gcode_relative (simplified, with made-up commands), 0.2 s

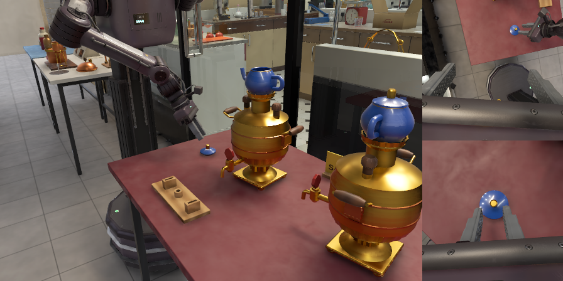R 453 -17 73, 39 32 -87, 63 -77 0, 30. L 343 262 462, 33 -28 -90, -42 -90 13, 110. Base. Camera 1359 -682 540, -72 57 -40, 63 77 -4

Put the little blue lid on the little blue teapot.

T1 G91 G1 X1.0 Y0.8 Z0.3
